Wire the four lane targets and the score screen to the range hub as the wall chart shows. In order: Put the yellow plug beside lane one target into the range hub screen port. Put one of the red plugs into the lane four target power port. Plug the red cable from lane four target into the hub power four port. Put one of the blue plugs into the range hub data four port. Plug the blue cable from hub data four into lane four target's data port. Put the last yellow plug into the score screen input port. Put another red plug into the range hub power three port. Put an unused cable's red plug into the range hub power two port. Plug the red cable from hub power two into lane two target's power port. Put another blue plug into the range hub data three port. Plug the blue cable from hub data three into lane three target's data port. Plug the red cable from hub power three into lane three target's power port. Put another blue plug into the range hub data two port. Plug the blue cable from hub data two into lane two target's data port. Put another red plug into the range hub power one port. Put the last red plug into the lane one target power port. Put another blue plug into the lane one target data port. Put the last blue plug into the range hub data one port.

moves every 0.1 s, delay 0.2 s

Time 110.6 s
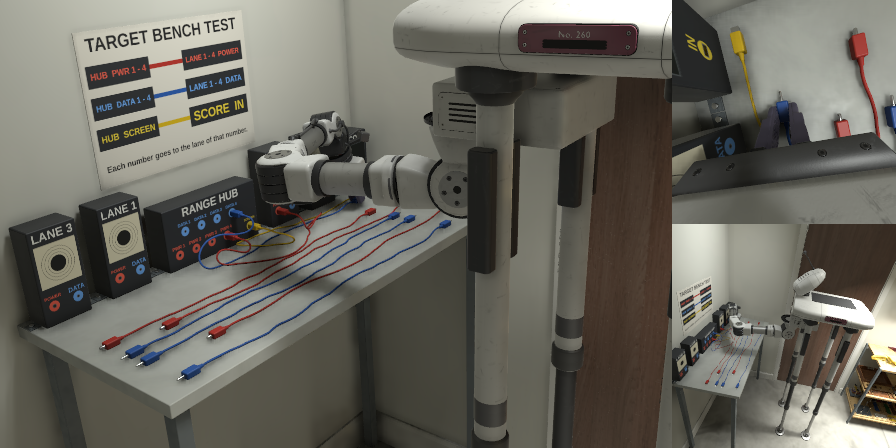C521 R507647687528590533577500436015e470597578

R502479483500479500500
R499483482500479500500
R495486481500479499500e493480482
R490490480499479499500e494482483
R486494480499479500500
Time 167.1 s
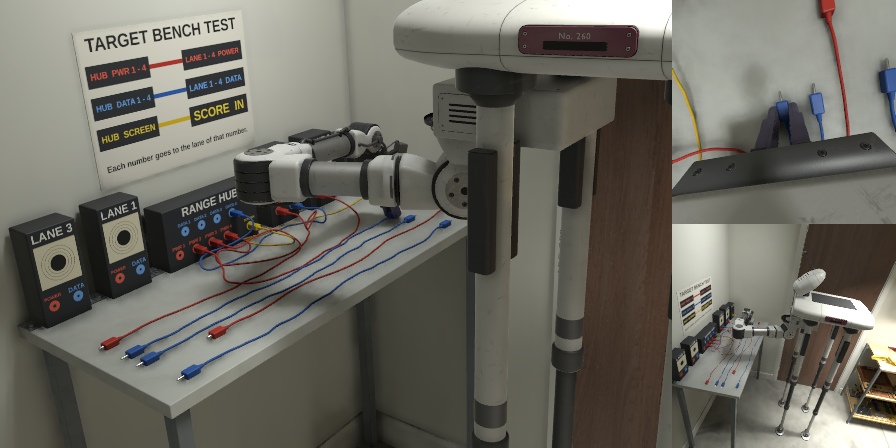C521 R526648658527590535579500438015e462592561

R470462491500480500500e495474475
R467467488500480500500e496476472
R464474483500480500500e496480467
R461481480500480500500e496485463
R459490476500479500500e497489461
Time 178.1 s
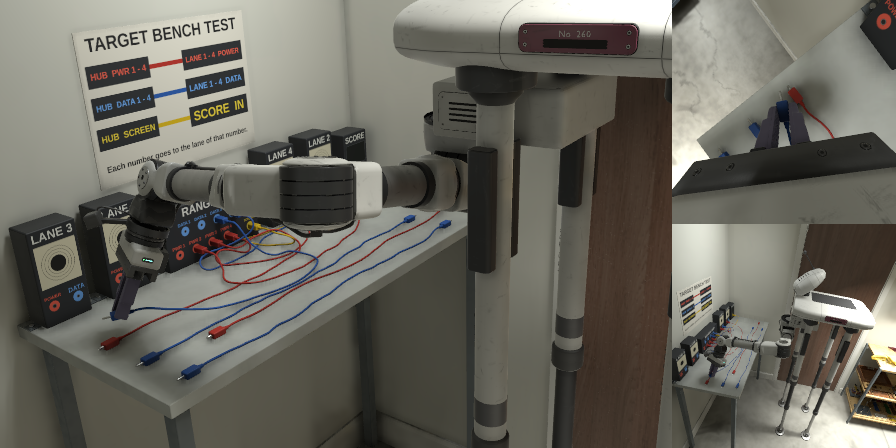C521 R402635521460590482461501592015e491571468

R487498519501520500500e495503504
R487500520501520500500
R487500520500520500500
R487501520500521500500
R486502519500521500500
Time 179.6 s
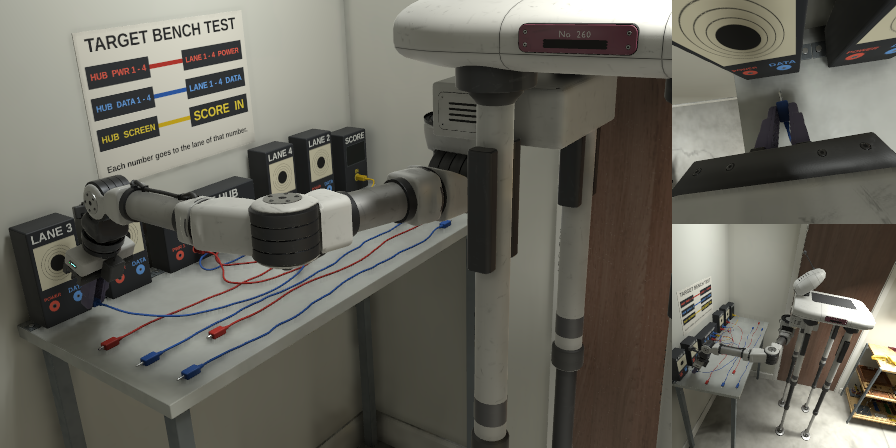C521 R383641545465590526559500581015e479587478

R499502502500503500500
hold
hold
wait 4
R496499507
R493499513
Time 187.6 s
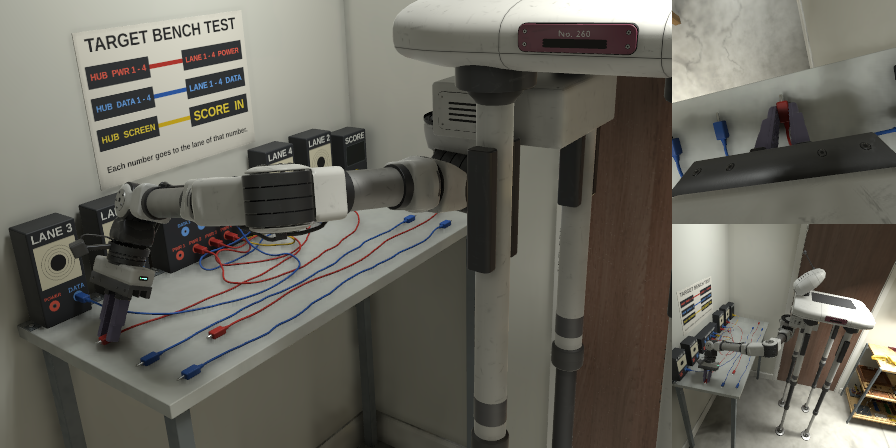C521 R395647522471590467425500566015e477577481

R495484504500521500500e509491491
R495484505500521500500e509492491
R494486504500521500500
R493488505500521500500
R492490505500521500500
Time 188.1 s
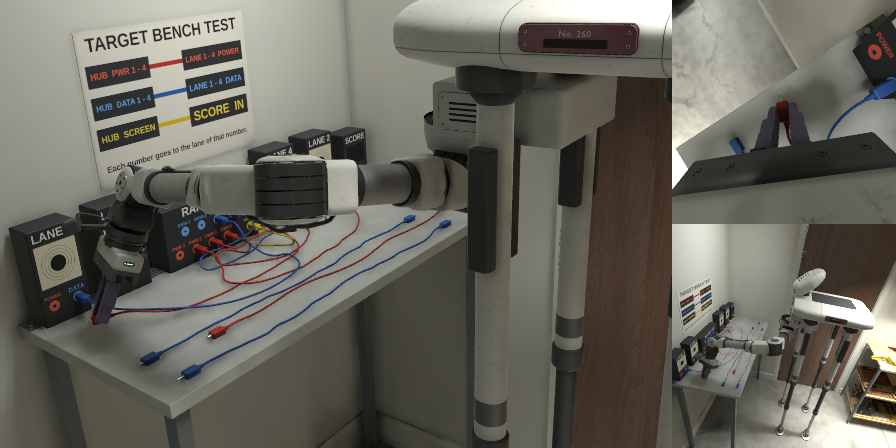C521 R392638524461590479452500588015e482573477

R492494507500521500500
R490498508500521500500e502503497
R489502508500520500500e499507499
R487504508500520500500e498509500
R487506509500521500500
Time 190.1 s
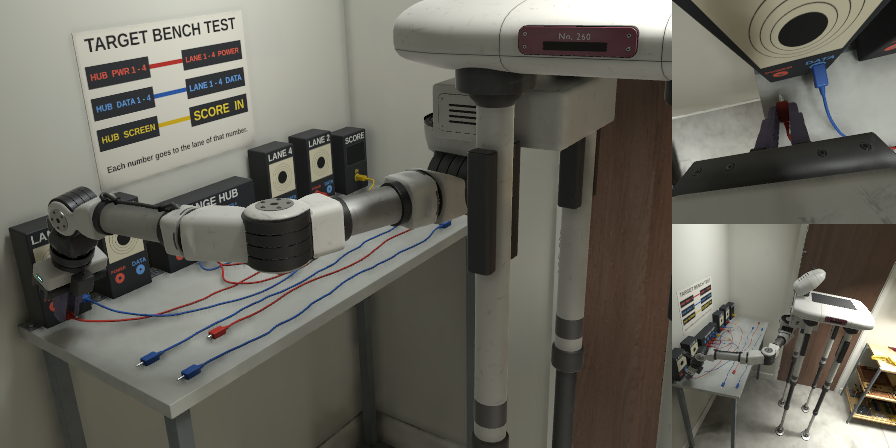C521 R373642537466590528564500577015e476590482

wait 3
R496499507
R492499513
R490500515
R491500512
R492500509
R492500508501500501500
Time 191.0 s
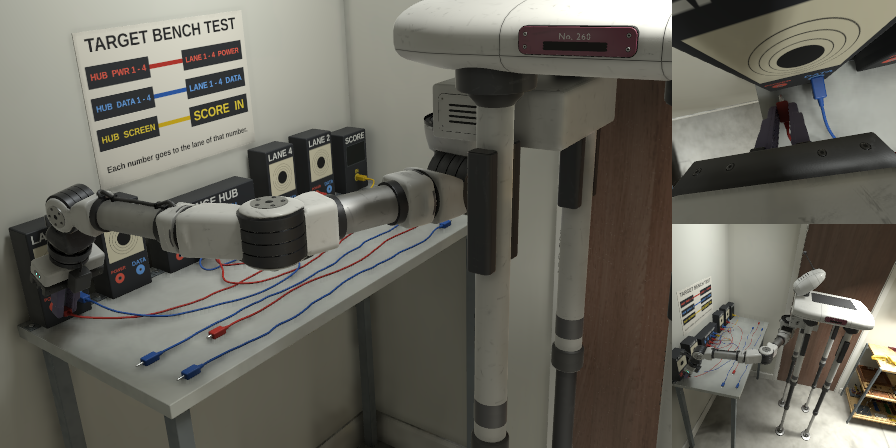C521 R371642541466590528564500577015e473590485

R491500508
R490500508501500502500e495499509
R491500508501500502500e498498506
hold
hold
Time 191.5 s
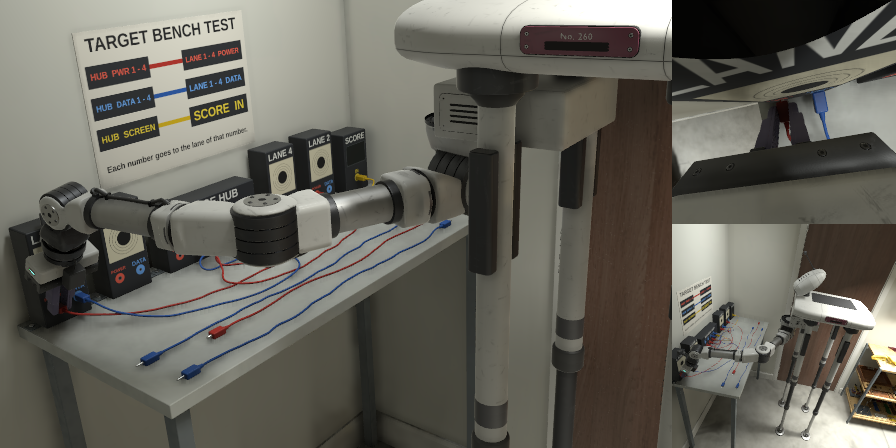C521 R368642544467590529564500577015e470591490

hold
R498500502
R501500499500500501500
hold
hold
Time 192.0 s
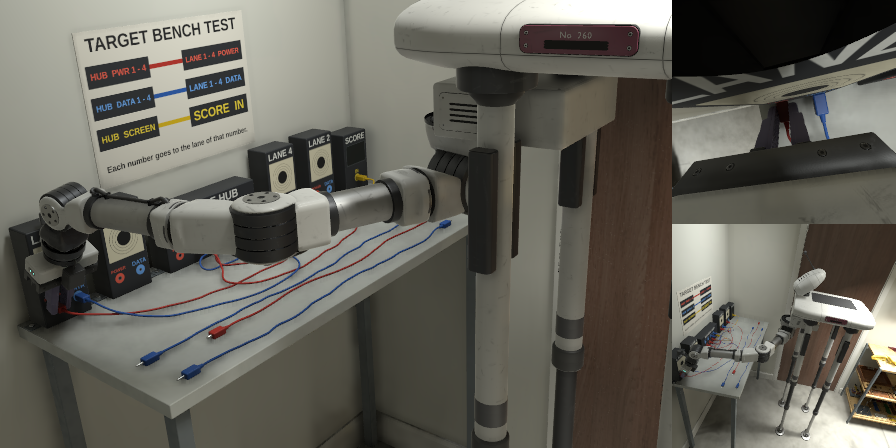C521 R368642544466590529564500577015e470590490

hold
hold
R500500500500500500510
hold
R500500500
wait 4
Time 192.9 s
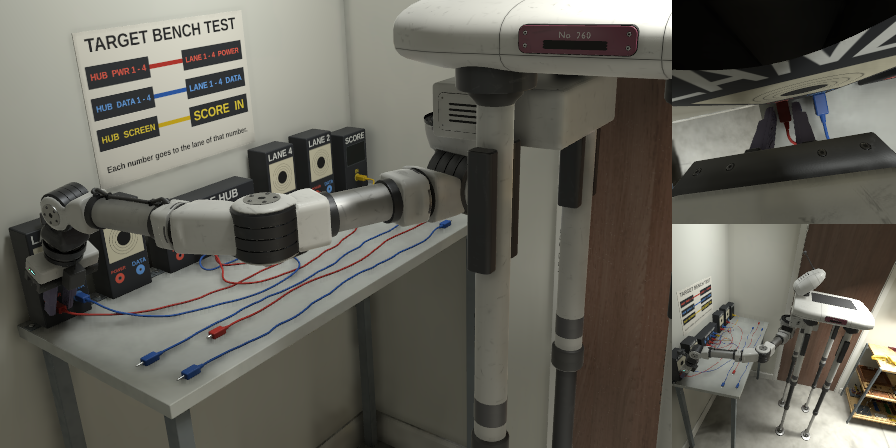C521 R368642544466590528564500577025e471590489

hold
R503492498500497500500
R506485495500493500500
R512482489500488500500
R517486485501483500500e514482478
R520489483500480500500
R521490483500479500500
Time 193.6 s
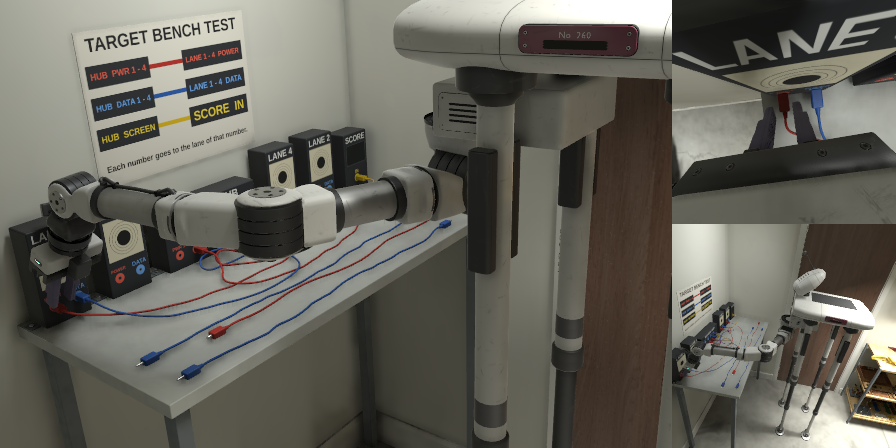C521 R371637541463590524555500584025e473587486

R521491483500479500500
R521493482500479499500e516482484
R522496482500479499500e515483486
R522497482500480500500e514483488
R523499482500480500500e514486488
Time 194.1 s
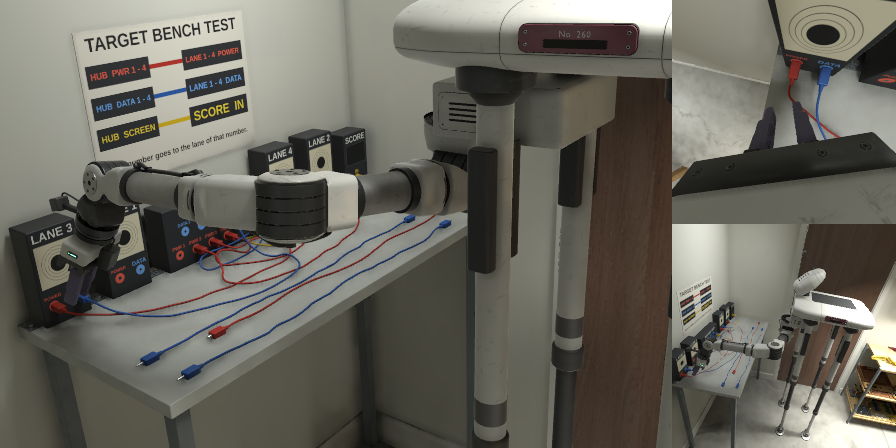C521 R382632533456590509521500598025e481578476

R523501482500479499500e513487490
R523502482500479499500e512487492
R523502483500479500500
R523502482500479500500
R523505483501479499500
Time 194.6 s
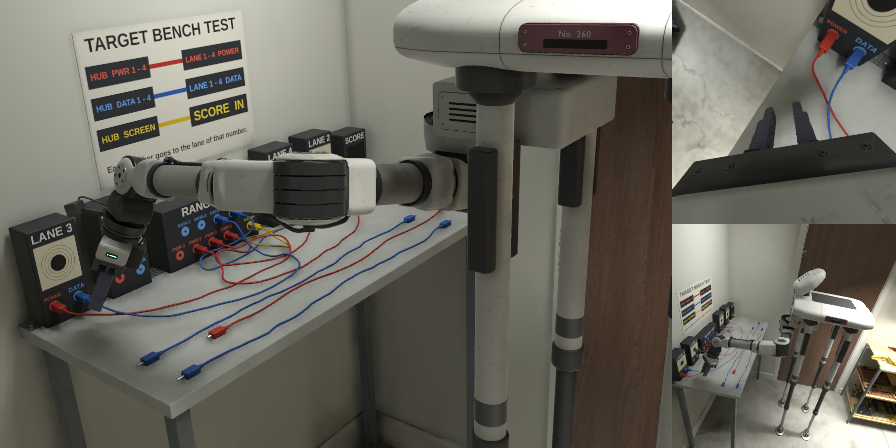C521 R394632524456590493486500599025e489570471

R522507483500479499500
R521509484500480500500e506494497
R520511484500480500500e505495497
R520513483500479500500e504498497
R519515485500480499500e502501498
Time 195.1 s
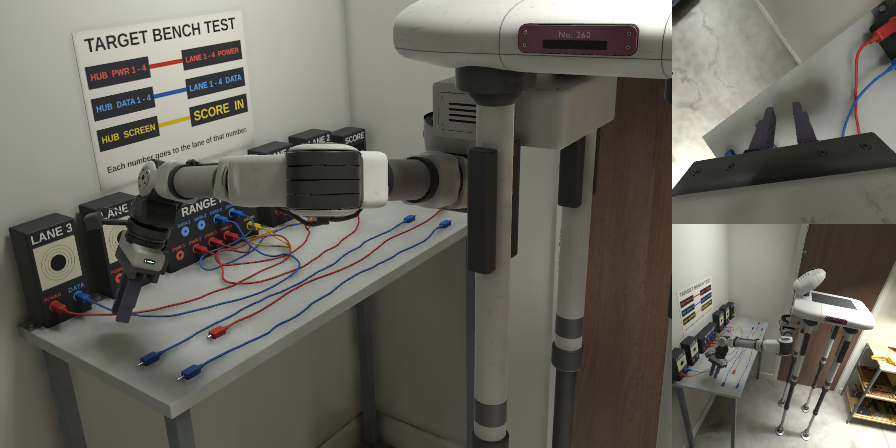C521 R405635516461590479452500588025e493567468

R518515487500481499500
R515512489500484500500
R513509490500487500500
R509506493500491500500
R505504496500495500500
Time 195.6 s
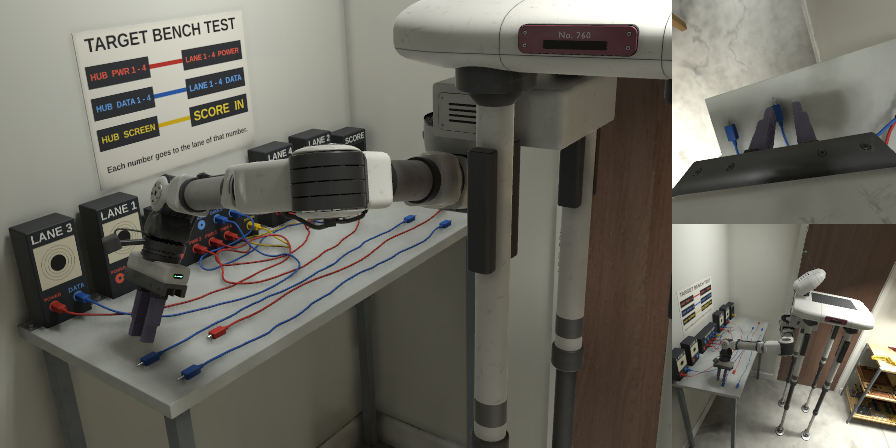C521 R414642509470590468427500568025e495568466

R502502498500498500500
R501501499
hold
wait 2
R500508500
R500515500500502500500
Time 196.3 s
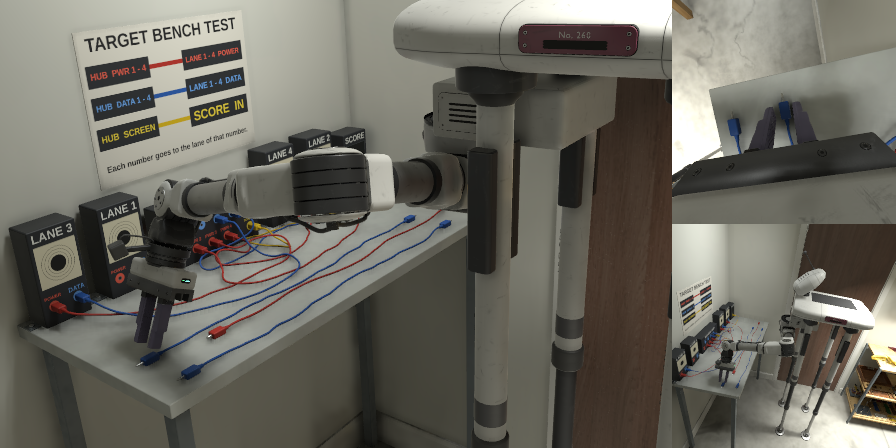C521 R416644508472590466422500563025e495569466

R500518500e497507500
R500514500500501500475e498504500
R500508500
R501505500
R500501500
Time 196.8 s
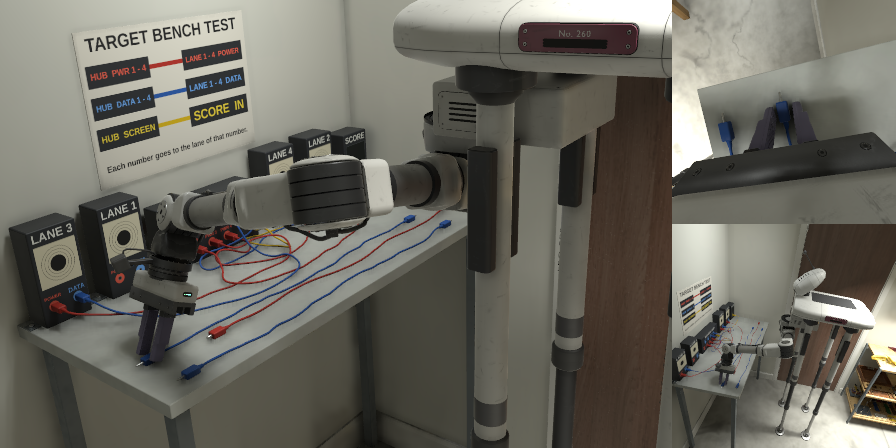C521 R416650508472590466423500564022e494571466

hold
hold
hold
hold
R500490503500502500500
R500478508500506500500
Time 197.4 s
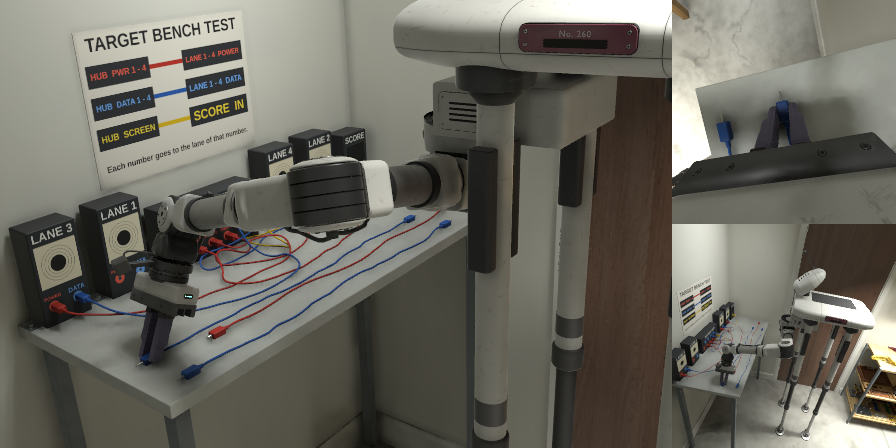C521 R416650508472590466423500564015e494571465

R499465517500512500500
R499461524500517499500e504480504
R500462530500520499500e504479505
R503467533500521500500e502492502
R506474537500521500500e498506499
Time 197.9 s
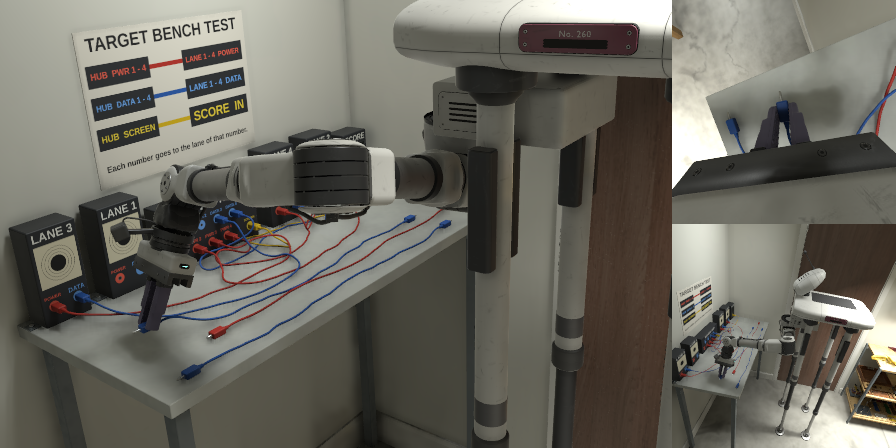C521 R416637515467590472436500577015e496566466

R508481539500520500500
R510489544500520500500
R513494547500520500500
R515498549500521500500e487500512
R515500549500521500500e487498513
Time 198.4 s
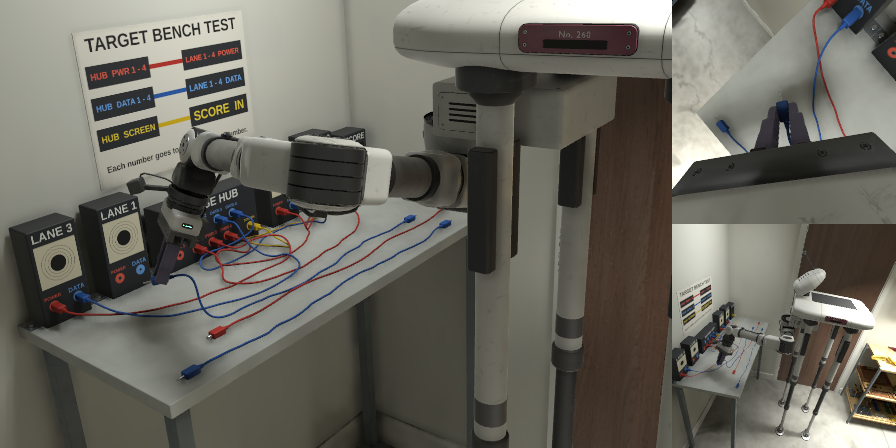C521 R419626535459590485467500594015e494565468

R515500549501521500500
R516500550501520500500
R516500549500520500500e483502518
R517501549500521500500e483501520
R516500549500521500500e483502520
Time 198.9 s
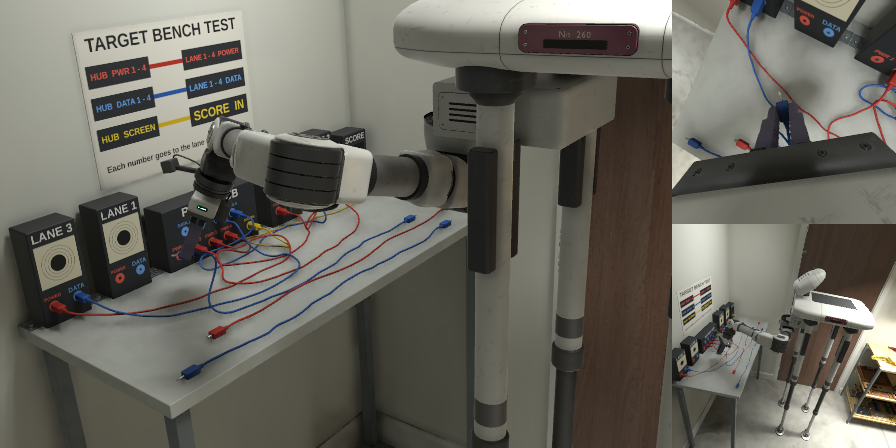C521 R426626560456590501502500600015e487566474

R516501550501521500500e482504523
R513502549500520500500
R509505548500520500500
R504508545500520500500
R499510542500519500500
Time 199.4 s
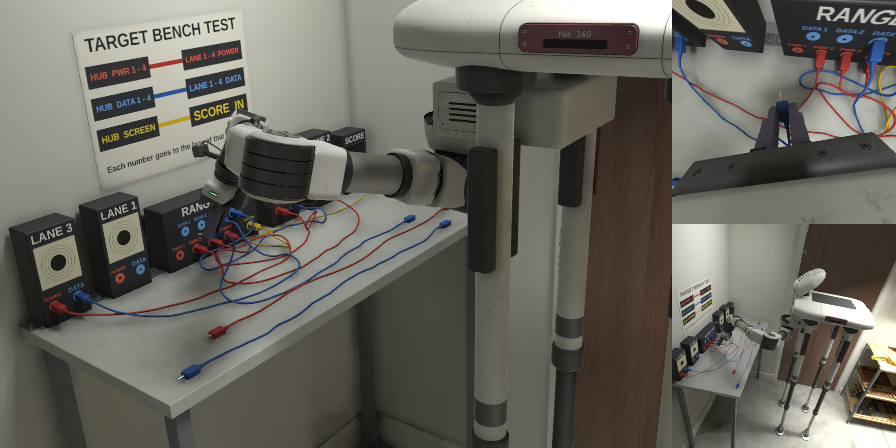C521 R432627584459590516537501593015e477567485

R496510535500516500500
R494509527501512500500e490509518
R495508518501508500500
R496505511500506500500
R498502506
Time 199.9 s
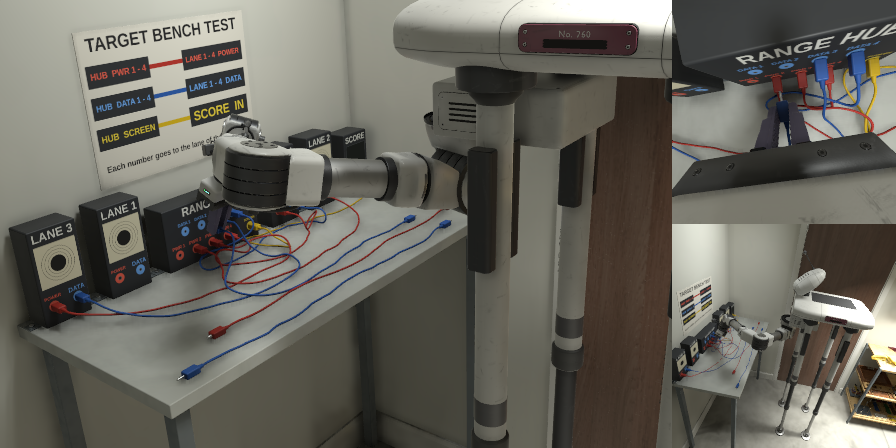C521 R431631602465590527561500579015e469573497

hold
hold
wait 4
R496500507501500500500
R493500513
R492501513
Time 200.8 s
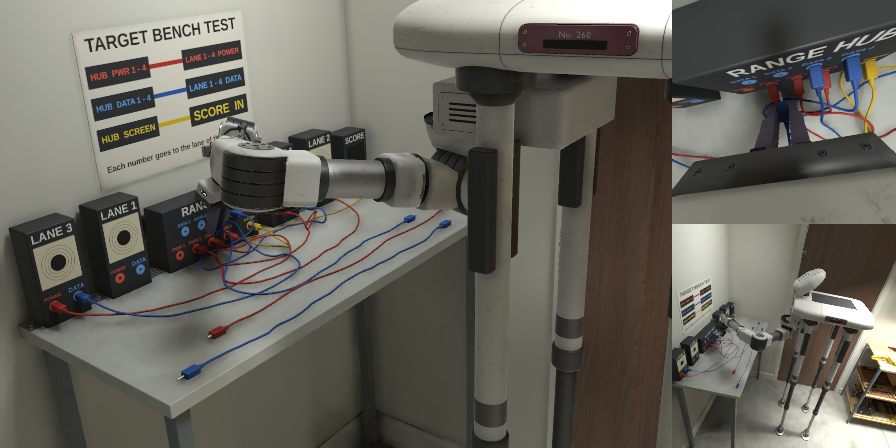C521 R430632604466590528564500577015e468574499

R492500509
R492500507501500501500
R491500508
R490500509501500501500
R490500509e498497508
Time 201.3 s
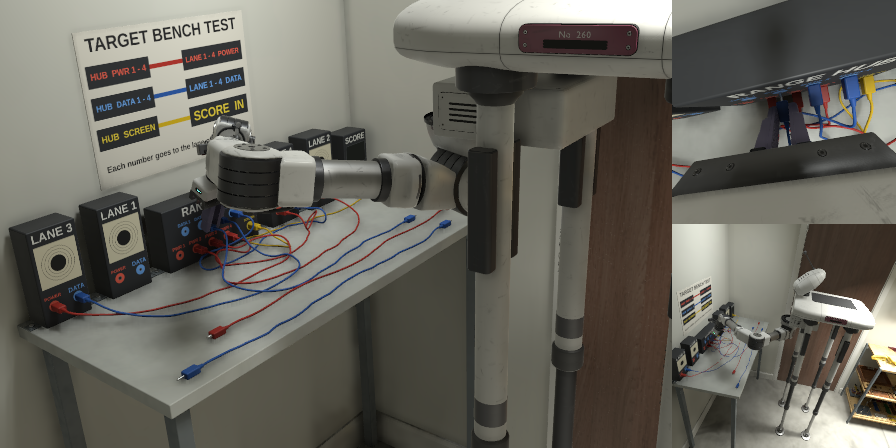C521 R426632609466590529564500577015e465576503

R491501508e498499507
hold
hold
hold
R498500502
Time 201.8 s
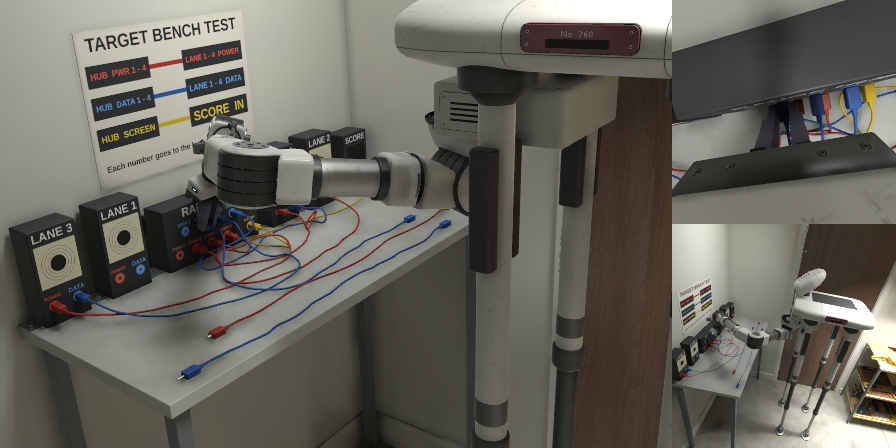C521 R424632611467590528564500577015e464575506

R500500499501500501500
R501500499
hold
hold
R500500500500500500510
hold
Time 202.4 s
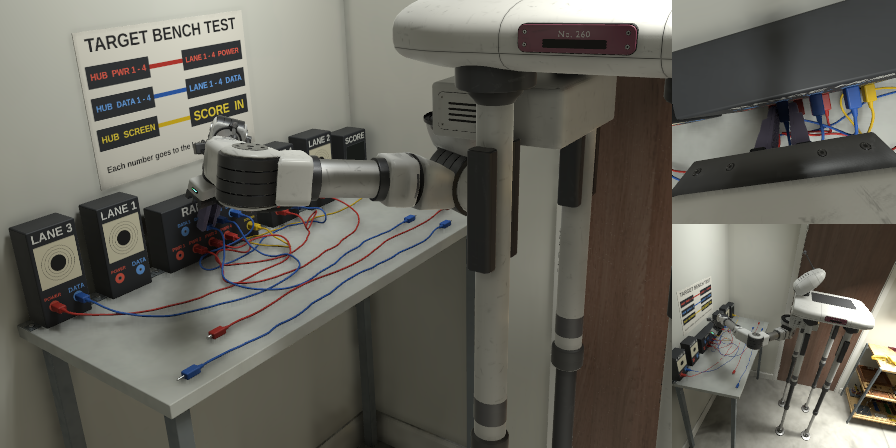C521 R424632611466589529564500577015e465576505

R500500500
hold
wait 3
R506492498500502500500
R516484496500506500500
R532480495500512500500e508488484
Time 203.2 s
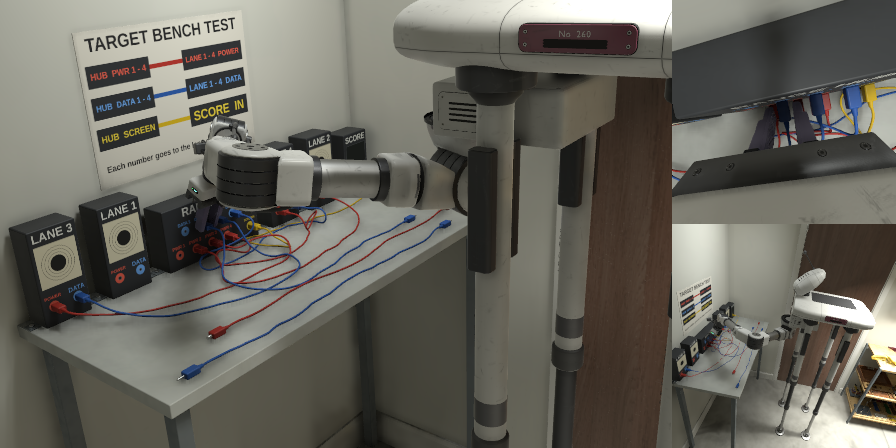C521 R424632611466589529564500577025e465576505

R545483495499517500500
R553488500499520500500
R555491506500520500500
R555495514500520499500e499500502
R555497519500521499500e496499511
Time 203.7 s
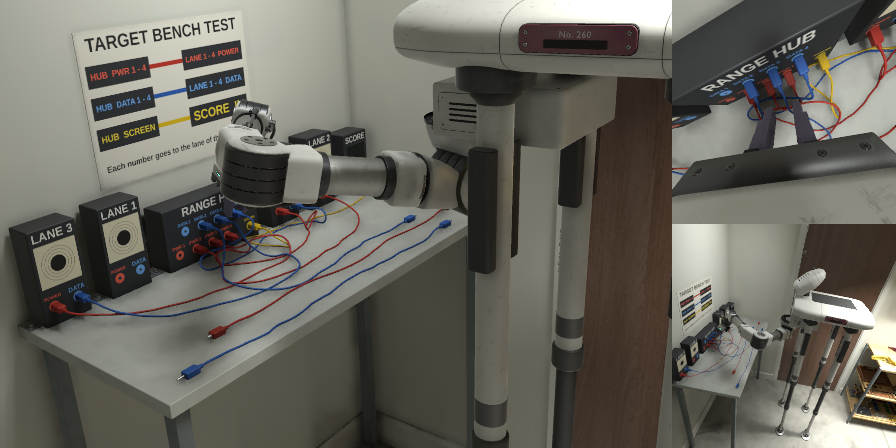C521 R444624610474589536581500558025e468572499

R555500523500521500500e493501519
R555501525500521500500e491503524
R555501526500520499500e491501529
R555501526500520499500e491502533
R555501525500520500500e492501536
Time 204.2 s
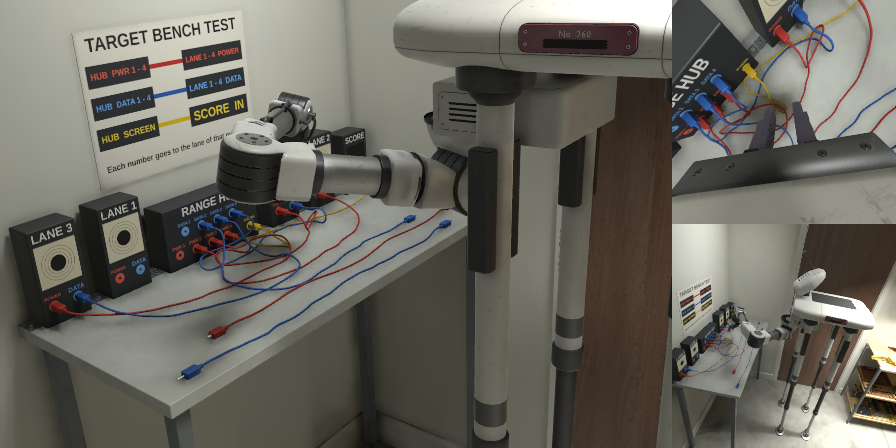C521 R471623621488590543596500526025e466572504

R555501525500521500500e493501539
R555501525500521500500e494501541
R554501525500520500500e496502545
R554504524500520499500e498503546
R552508522500520499500
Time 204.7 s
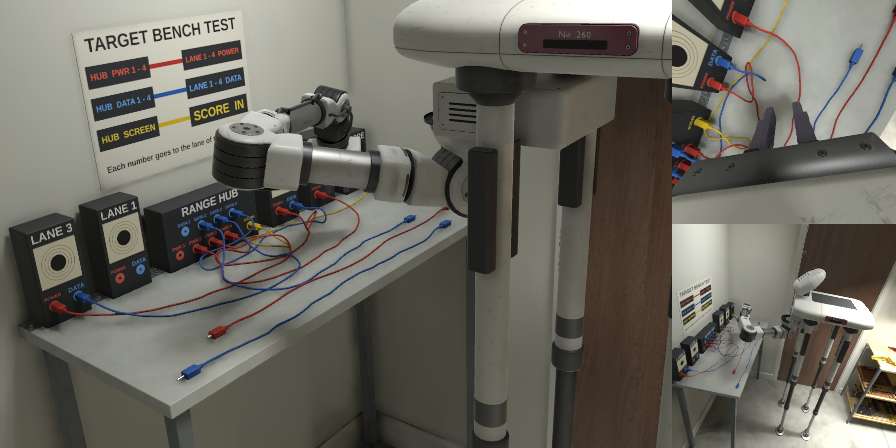C521 R498624635503590544600500491025e461572523

R550515520500520500500
R547521519500520500500
R543527516500520500500
R537530513500518500500e505517535
R530529510500515500500
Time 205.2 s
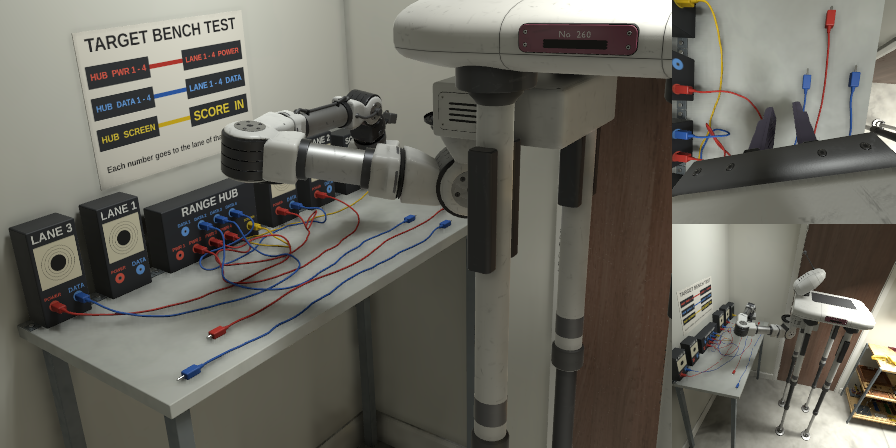C521 R523631646519590540591500458025e460576545

R523525508500512500500
R516518505500509500500
R510512503500505500500
R505505501500502500500
hold
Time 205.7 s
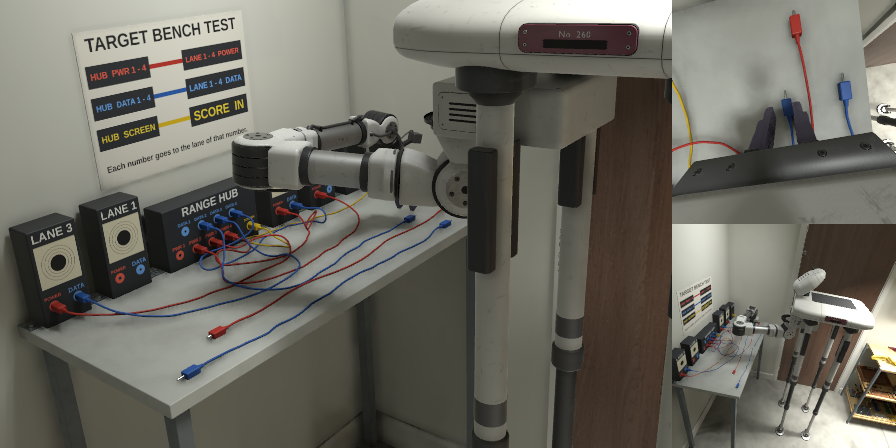C521 R535643651527590534579500439025e462585559

hold
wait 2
R500508500500501500500
R500515500501502500500
R500517500
R500513500500501499475e500505500
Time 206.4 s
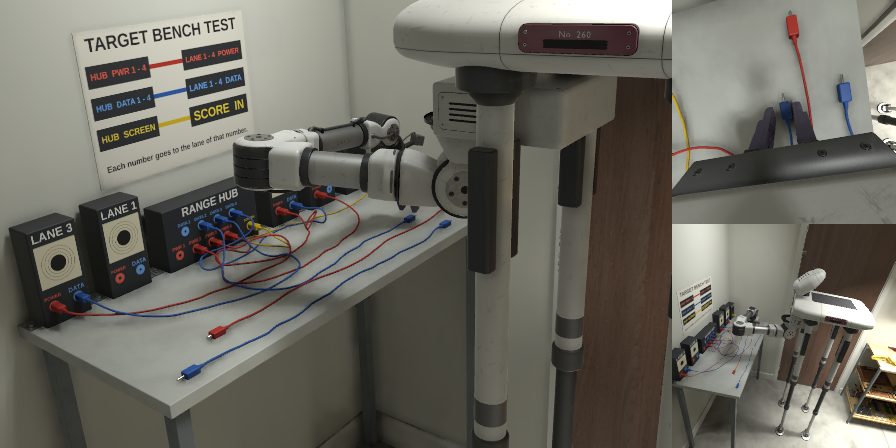C521 R536644651527590534578500438025e462586561

R500508500
R500505500500500500500
hold
hold
hold
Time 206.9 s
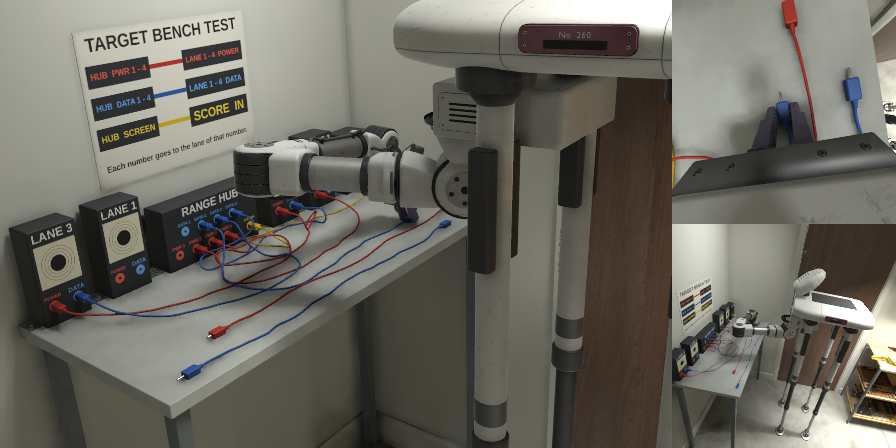C521 R536650651528590534577500436015e462589560

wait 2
R498492502500497500500
R496482504500494500500
R492475507500488500500
R489475509500483500500
R487477512500480500500e503481503
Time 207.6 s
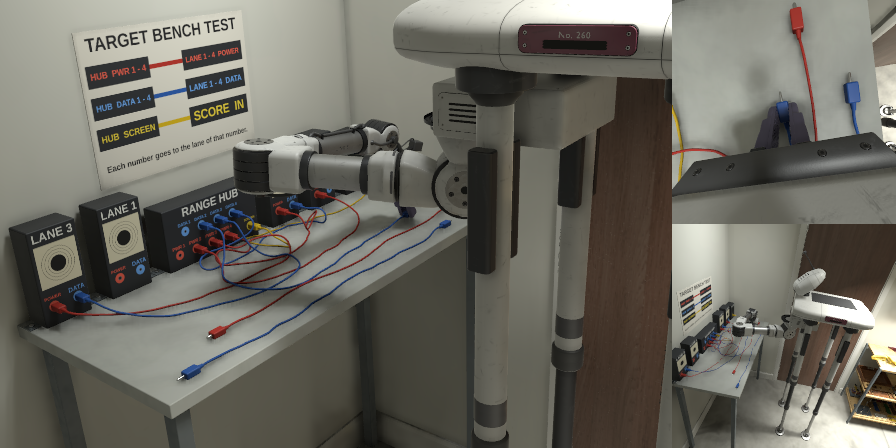C521 R535646652526590536581500441015e462587560

R486479514500480500500e503479503
R485483515500480500500
R483487516500479500500
R481491518500479500500
R480494519500480500500
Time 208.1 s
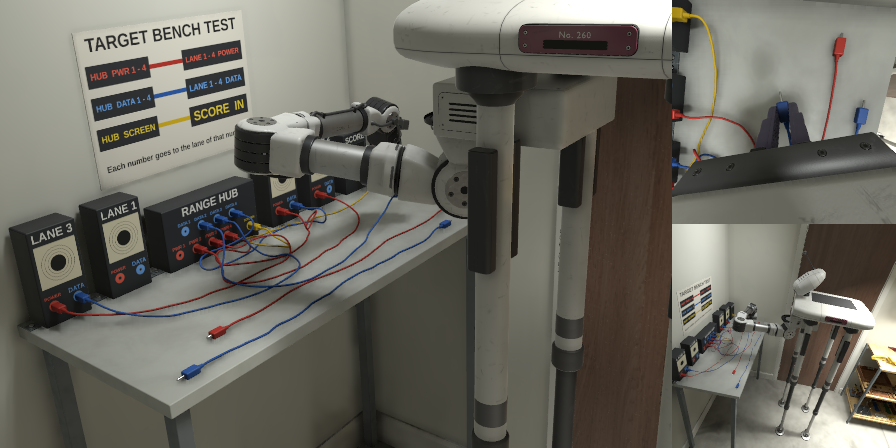C521 R528635658513590542596500471015e463578562

R479496520500480501500e505491510
R478498520501480501500e507491512
R477499521501479500500e507491512
R478499520500480500500e507494513
R478498520500480500500
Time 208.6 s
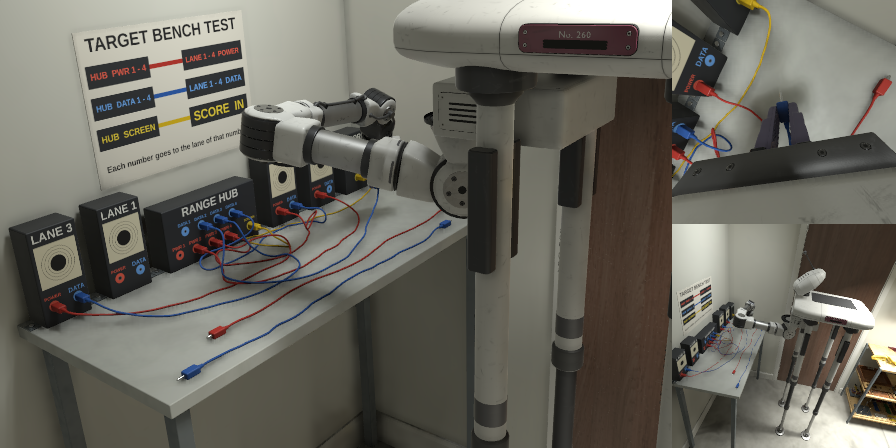C521 R517633667497590544600500506015e466574567

R479499520500480500500
R479500520500479500500
R479501519500479500500
R481504517500480501500e511498518
R483508515500480501500e511500518
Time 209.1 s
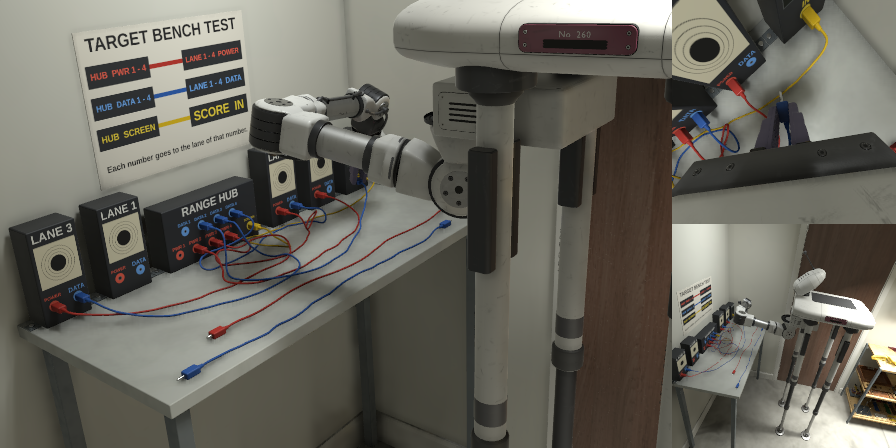C521 R506633677482590540591500541015e470573574

R487512512501481500500e510503517
R489516509501482500500e509507516
R492516506500485500500e509507515
R495515504500487500500
R497511503500491500500
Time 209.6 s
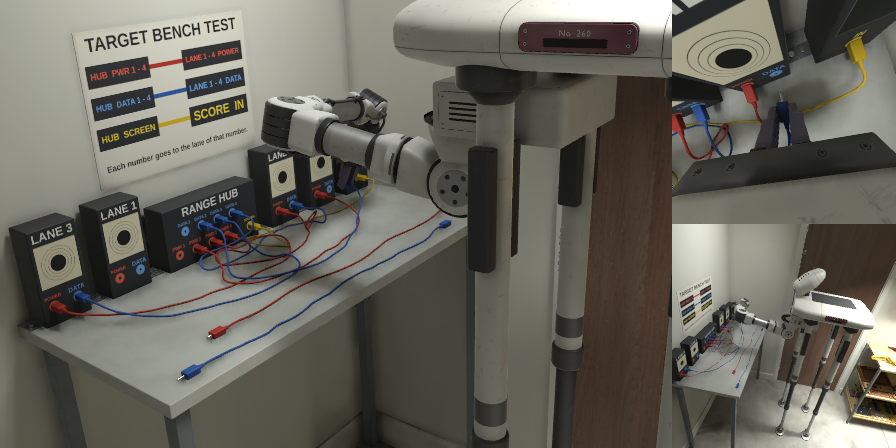C521 R498638683470590532573500568015e474574583

R498508502500495500500
R500503501500498500500
R500501500
hold
hold
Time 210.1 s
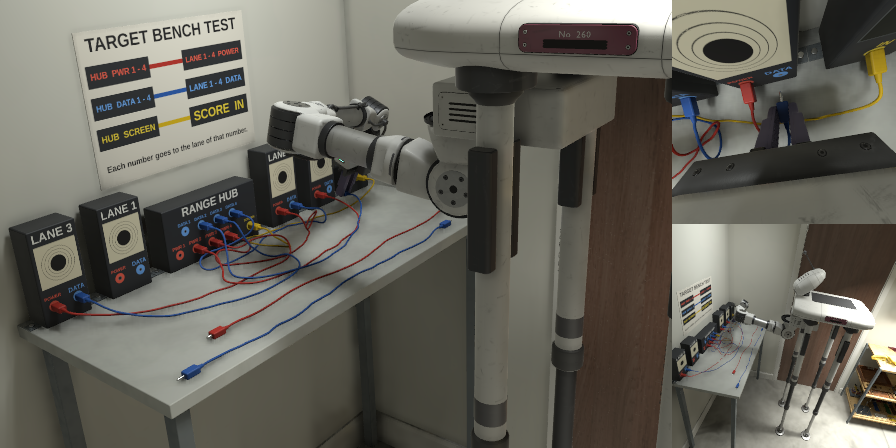C521 R497642684466590528565500576015e476577587

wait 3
R496500507
R493500513
R492500514500499500500
R493500510
R492499508
R491500508501500501500e502499502
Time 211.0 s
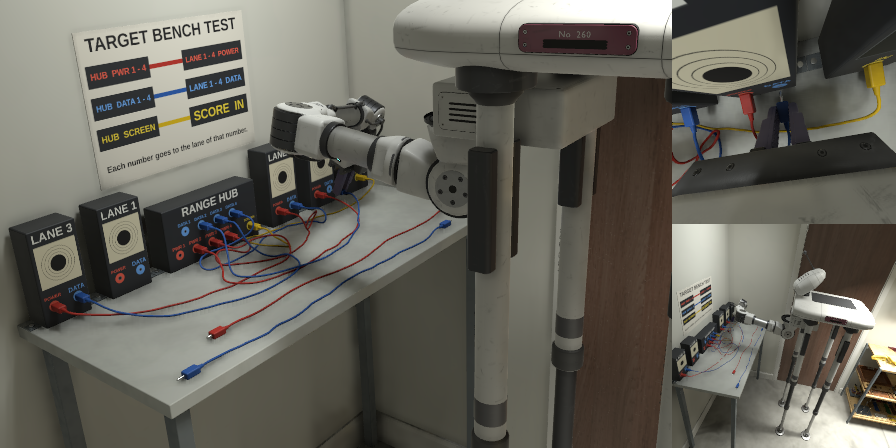C521 R495642688466590528564500577015e478578589

R489501509e502499502
R490501509
R491501508
hold
hold
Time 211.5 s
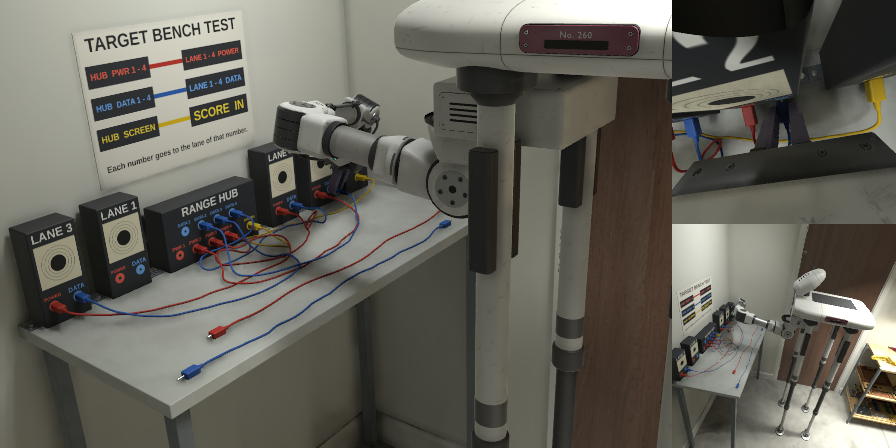C521 R492642691466590528564500577015e479578590

R498501502
R501501499
R501501498501501500500
hold
hold
hold
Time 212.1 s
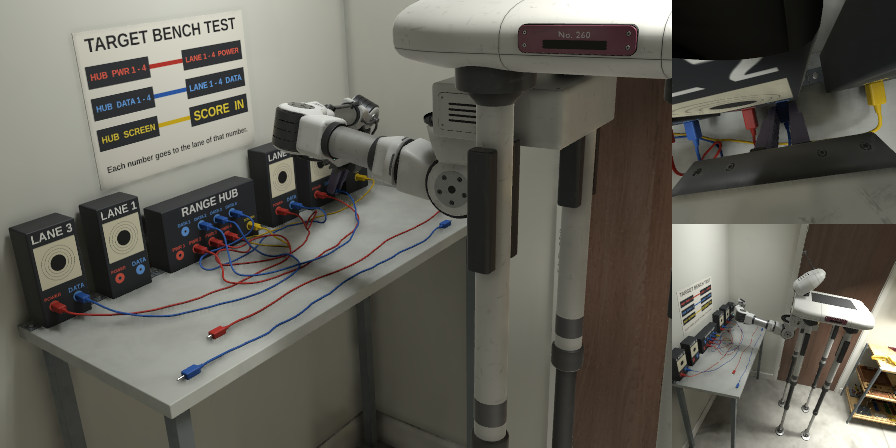C521 R491642691466589529564500577015e478578590

R501500499499499500510
R500500500
hold
hold
hold
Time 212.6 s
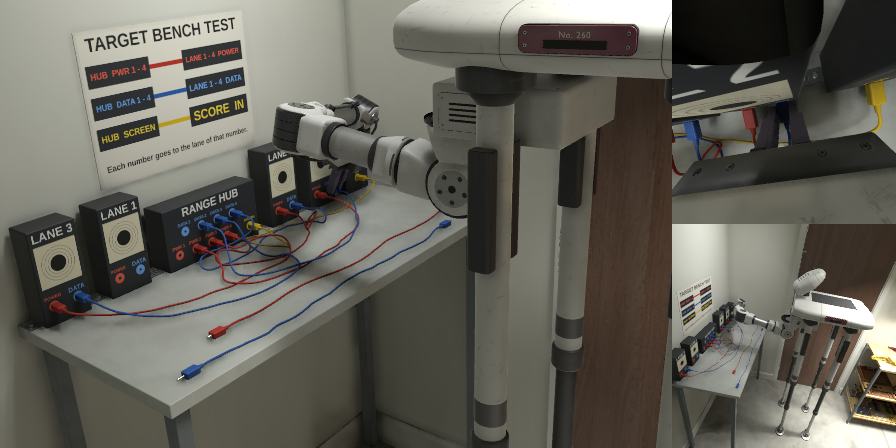C521 R491642691466589529564500577015e478578590

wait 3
R504493498500503500500
R509485495500507500500
R517481490500512500500e493487488
R523484486500517500500e491487485
R528487485500520500500e491490485
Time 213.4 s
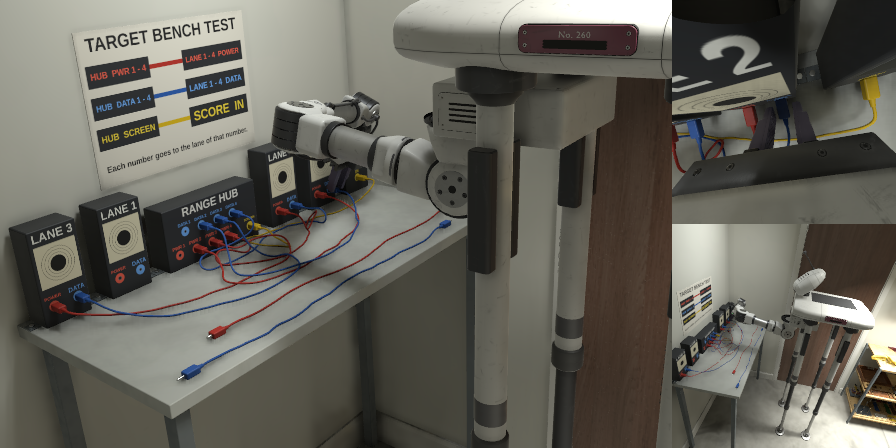C521 R493640690467590530567500574025e478577589

R529489486500520500500e492494487
R530491487500520500500e494495490
R532493488500520500500e495497492
R533497489499520500500e496500494
R534499490499520499500e498501497
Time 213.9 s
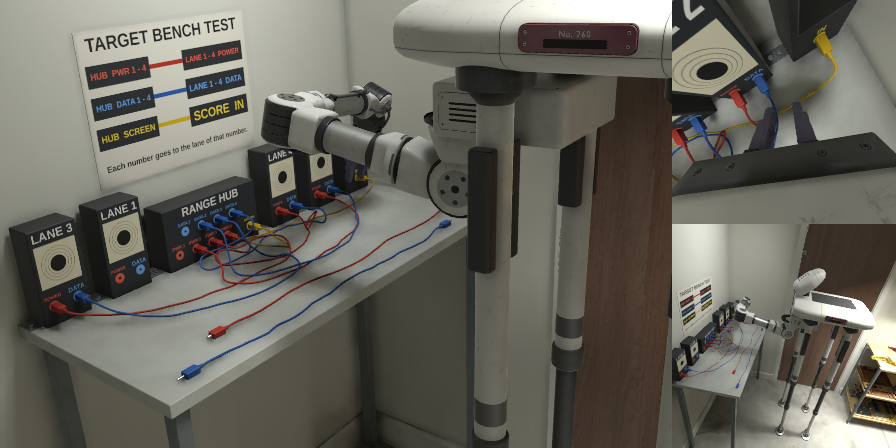C521 R506633684478589539587500549025e474572582

R534501491499521499500
R534501491500520500500
R535502491500520500500
R535501491500520500500
R534501491500521500500e502504504
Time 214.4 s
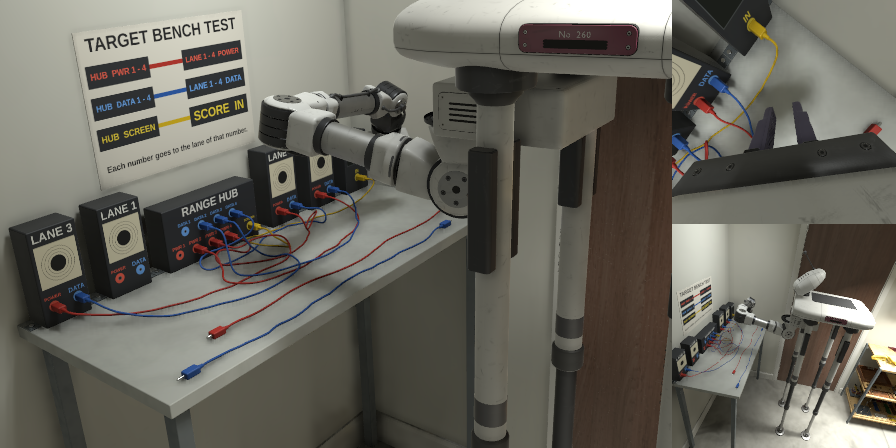C521 R523632679493590544599500516025e473573581

R534503491500520500500e502502504
R534506490499520500500
R533508490499520499500
R531510490500520499500
R530513490500520500500
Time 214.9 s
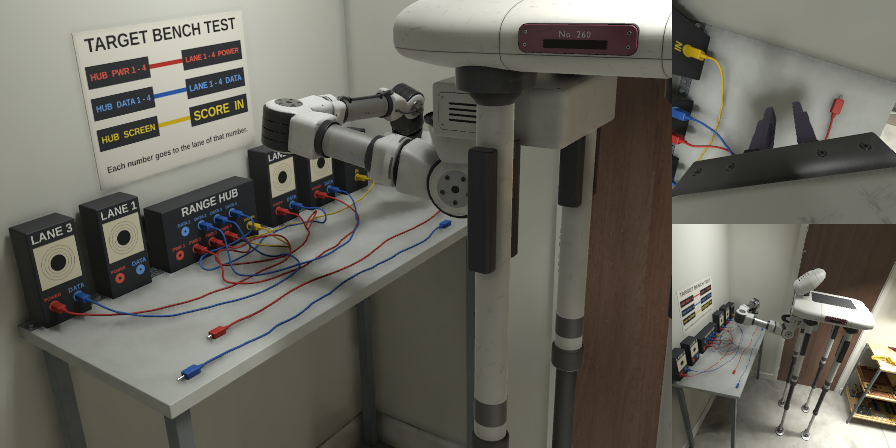C521 R541633675508590543598501481025e474575583

R528515490500520500500e504512508
R526516491500518500500e505509508
R522514492500515500500e504510507
R518511493500512500500e504508506
R511507496500509500500e503505504
